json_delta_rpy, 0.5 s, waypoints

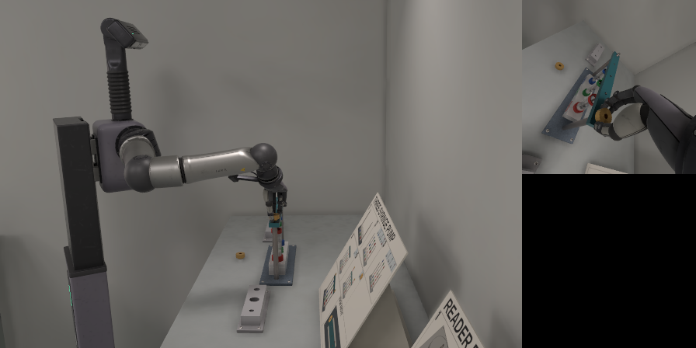R 354 -458 191, -1 -1 -100, 70 71 -1, 21, tips 12 22 104, 21 55 105, 5 56 105, -9 36 47. Base. Camera -210 -1712 604, 38 90 -21, 92 -40 -4

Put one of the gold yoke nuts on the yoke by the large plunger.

{"arm": {"position": {"x": 0.2, "y": 0.7, "z": -0.8}, "rotation": {"roll": 0.3, "pitch": -0.2, "yaw": -68.7}, "grip": 0.07, "thumb": {"thumb_x": 0.7, "thumb_y": 11.2, "thumb_z": -2.8}, "index": {"index_x": -1.8, "index_y": -4.9, "index_z": -0.4}, "middle": {"middle_x": -0.2, "middle_y": -4.9, "middle_z": -1.2}, "ring": {"ring_x": 0.0, "ring_y": 0.0, "ring_z": -0.1}}, "base": {"forward": -0.1, "left": 0.3, "turn_left": 0.0}}
